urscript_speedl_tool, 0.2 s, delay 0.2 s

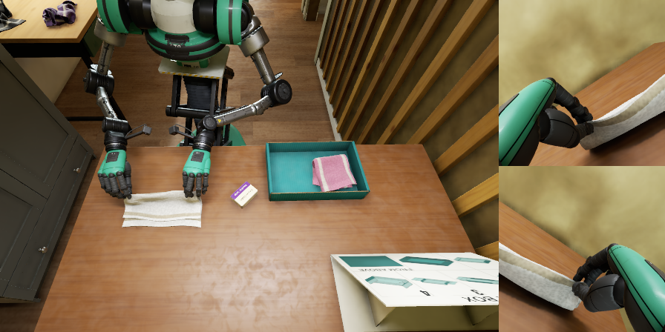R -383 708 361, 15 81 -57, 9 -58 -81, 0, tips 19 46 122, 22 61 126, 4 56 125, -12 52 121, -28 54 110. L -187 707 361, -14 81 -57, 5 58 81, 0, tips 17 -37 125, 22 -52 126, 8 -50 125, -13 -47 121, -28 -49 110. Base. Camera 774, 0 84 55, 100 0 0

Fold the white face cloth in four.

speedl(in_tool([0.000, -0.028, 0.031, -0.06, 0.00, 0.00]), a=5) # right
rq_move(255) # right
set_thumb([0.000, 0.000, 0.000]) # right
set_index([0.000, 0.000, 0.000]) # right
set_middle([0.000, 0.000, 0.000]) # right
set_ring([0.000, 0.000, 0.000]) # right
set_little([0.000, 0.000, 0.000]) # right
speedl(in_tool([-0.001, 0.028, 0.031, 0.07, 0.02, -0.01]), a=5) # left
rq_move(255) # left
set_thumb([0.000, 0.000, 0.000]) # left
set_index([0.000, 0.000, 0.000]) # left
set_middle([0.000, 0.000, 0.000]) # left
set_ring([0.000, 0.000, 0.000]) # left
set_little([0.000, 0.000, 0.000]) # left
set_base([0.000, 0.000, 0.00])
